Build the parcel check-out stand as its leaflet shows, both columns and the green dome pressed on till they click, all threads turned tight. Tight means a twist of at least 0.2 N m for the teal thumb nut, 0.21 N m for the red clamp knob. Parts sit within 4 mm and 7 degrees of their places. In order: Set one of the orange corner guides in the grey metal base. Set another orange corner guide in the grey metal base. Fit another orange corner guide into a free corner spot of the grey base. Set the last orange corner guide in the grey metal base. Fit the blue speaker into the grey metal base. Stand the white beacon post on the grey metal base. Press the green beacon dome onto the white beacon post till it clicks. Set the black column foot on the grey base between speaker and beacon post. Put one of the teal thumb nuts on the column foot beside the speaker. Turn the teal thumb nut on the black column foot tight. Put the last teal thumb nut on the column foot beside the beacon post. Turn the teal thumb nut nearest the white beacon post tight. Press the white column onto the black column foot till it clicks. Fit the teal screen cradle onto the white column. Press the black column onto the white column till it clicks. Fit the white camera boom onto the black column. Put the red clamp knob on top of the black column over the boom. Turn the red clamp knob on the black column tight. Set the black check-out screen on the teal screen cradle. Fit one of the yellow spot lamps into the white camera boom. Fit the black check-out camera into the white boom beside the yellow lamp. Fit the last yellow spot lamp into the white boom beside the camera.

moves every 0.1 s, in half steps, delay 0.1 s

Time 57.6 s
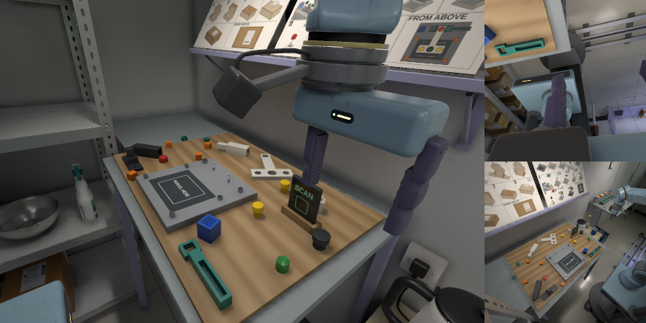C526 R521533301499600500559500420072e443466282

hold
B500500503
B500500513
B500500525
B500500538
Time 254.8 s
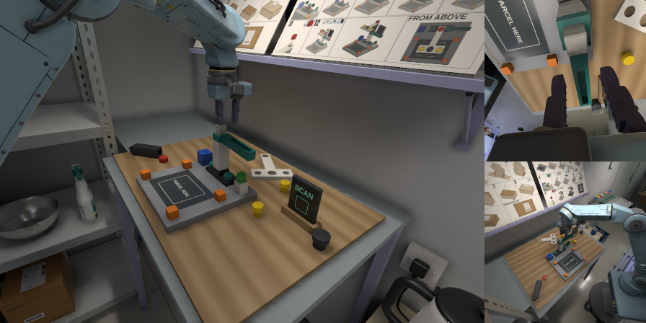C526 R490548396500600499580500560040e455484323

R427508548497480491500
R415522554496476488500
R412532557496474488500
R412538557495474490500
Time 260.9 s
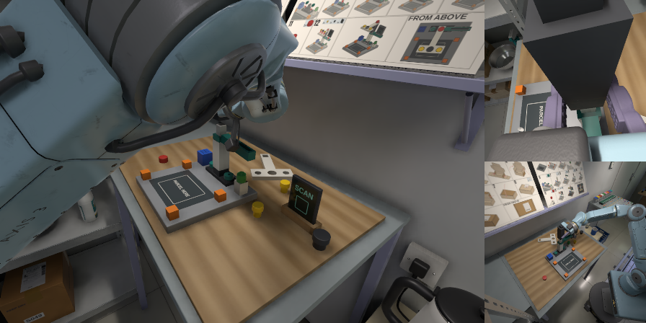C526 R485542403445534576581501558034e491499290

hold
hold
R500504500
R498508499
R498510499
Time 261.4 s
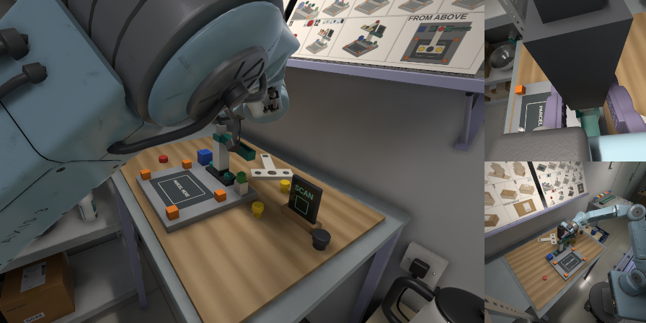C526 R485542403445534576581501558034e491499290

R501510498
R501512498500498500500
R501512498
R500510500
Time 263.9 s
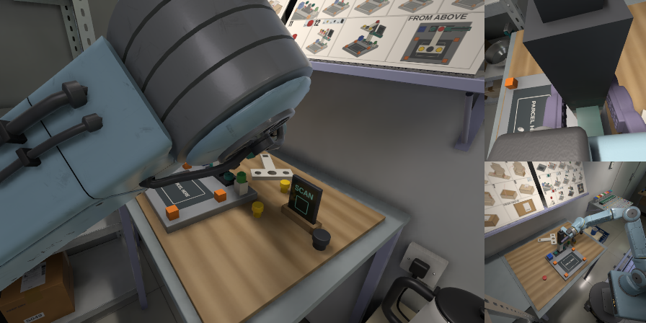C526 R485553403444534576581500559034e496506291

R498500499
R498500499500500500510
R500500500500500500509
hold
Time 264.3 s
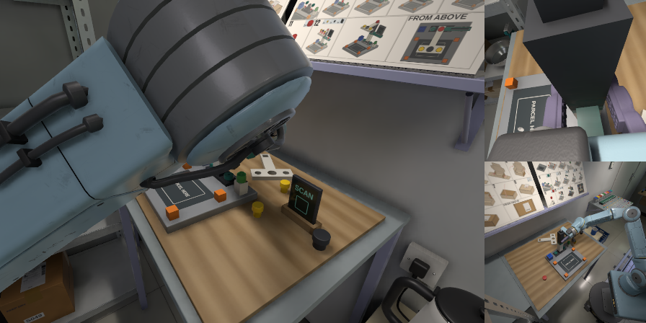C526 R484553403444534576581500559035e496506290

R500500500
hold
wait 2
R497500497
R493500496
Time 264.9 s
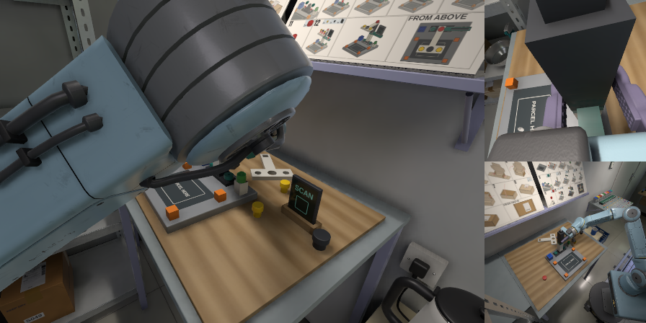C526 R484553403444534576581500559043e496505290

R499498491
R506496487
R516490478
R523486470
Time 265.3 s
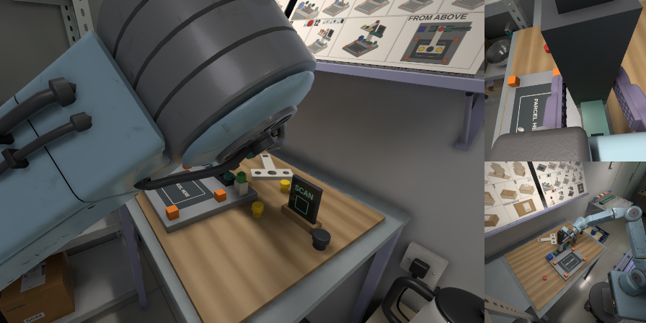C526 R485553401444534576581500559043e496505289

R530482459
R534480454
R536478453
R538480454498500499500
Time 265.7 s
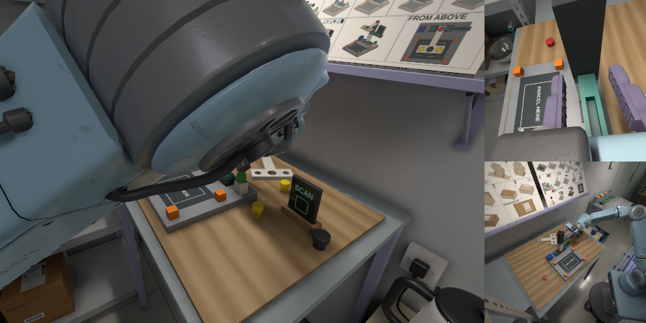C526 R491548392445534576581500559043e495502282

R548484463494502498500
R563488474490506497500
R580498495485512495500
R584512513479514493500
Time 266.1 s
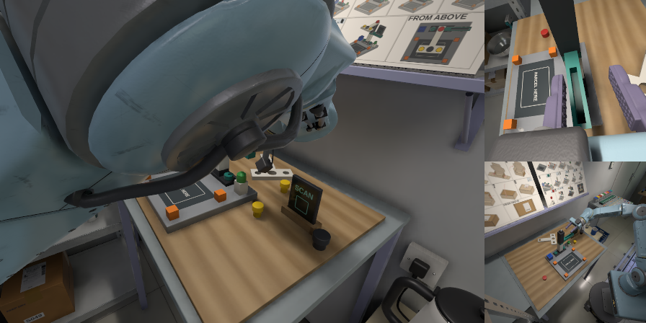C526 R503545385448539576583502556043e494500277

R570530538475518492500
R547548555473520491500
R518568573473522491500
R499582586474524489500
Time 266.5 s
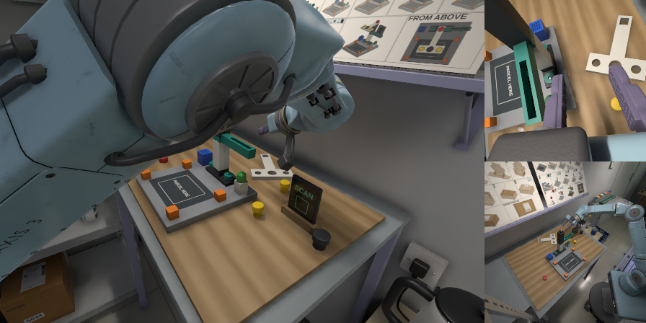C526 R517553393460555573590506544043e493501289

R492584590476524490500
R494584589476524490500
R506586590477524488500
R515582589477524488500
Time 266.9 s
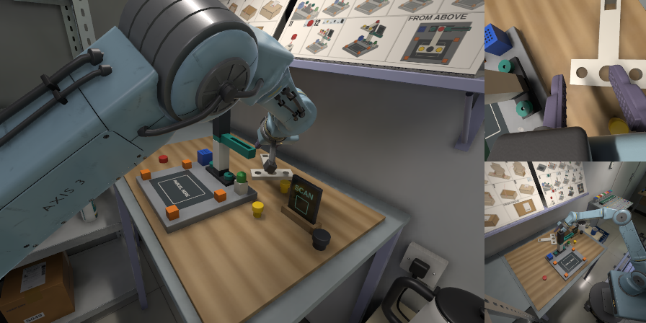C526 R516571412477571567596506527043e489504310

R524572580480524489500
R526560568484520491500
R522544547488514492500
R513528532491510495500
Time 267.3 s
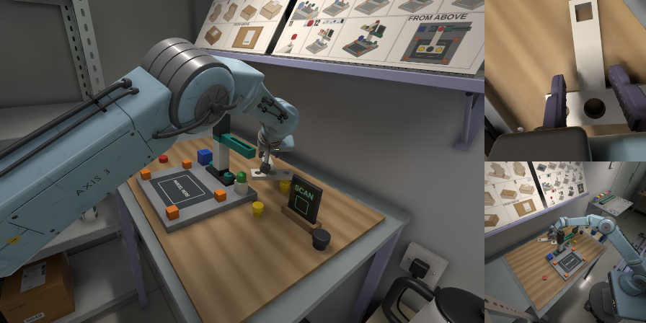C526 R522585428492581558599502511043e484515332

R506512515
hold
hold
hold
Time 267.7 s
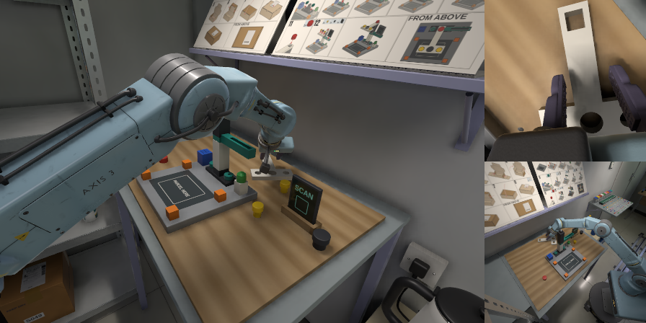C526 R523588430495582556600501508043e482520337

R499514510
R500528519
R499532521
R499526516
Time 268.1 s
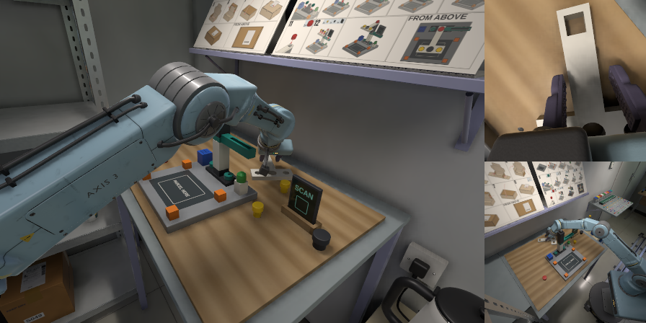C526 R523592433495582556600501508043e482523339

R500516513
R504514508
R503504503501500498500
hold
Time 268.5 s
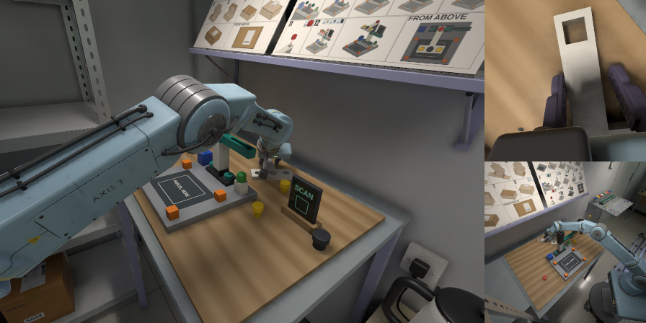C526 R523595435495582556600501508043e482527342

hold
R500500500500500500460
R502500501500500500460
R500500500500500500460
hold
R500500500
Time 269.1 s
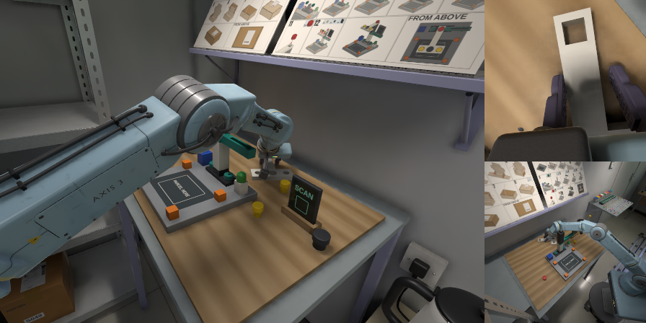C526 R523595435495582557600500508043e482527342

R502500501500500500462
hold
hold
hold
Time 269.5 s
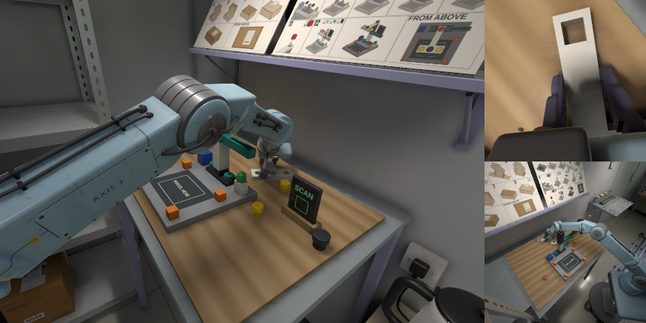C526 R523595435495582557600500508033e482527342

hold
R500494500
R500484500
R498468499
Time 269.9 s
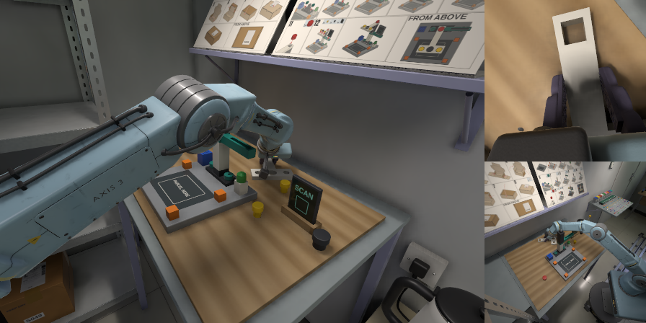C526 R523594435495582557600500508033e482527342

R496454499
R495440496500502500500
R493430489499504502500
R491418476497510501500
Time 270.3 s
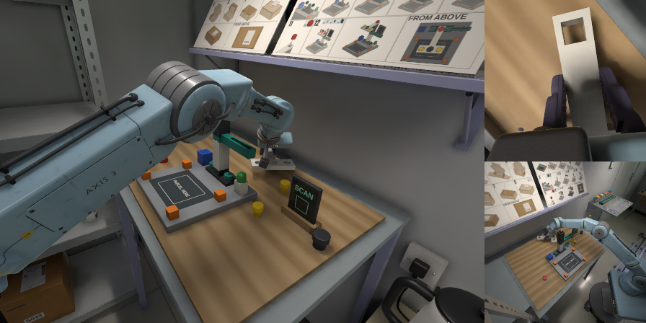C526 R523584435496582557600501507033e480522341

R490410461496516501500
R490400446496522501500
R491398436494524500500
R491396432494526500500
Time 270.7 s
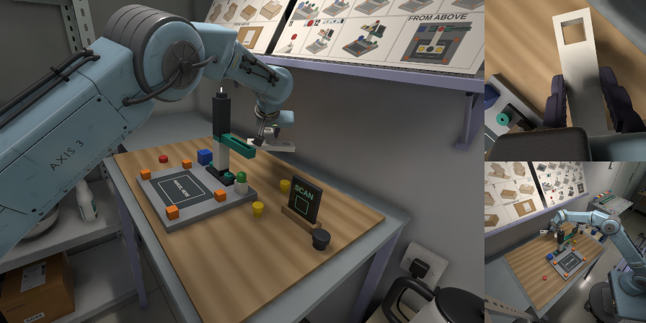C526 R521564425503584555600501493033e474506334

R489396431496526501500
R489396431496528501500
R490396429496528501500
R486398428496528499500
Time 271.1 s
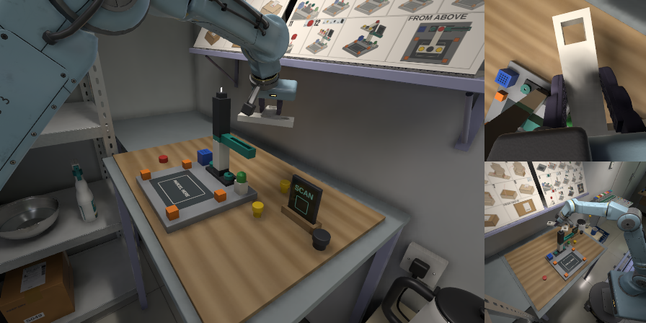C526 R519544412512585551597501476033e461488323

R478402425498528499500
R467414422498528499500
R457426419498528499500
R446436419500528500500
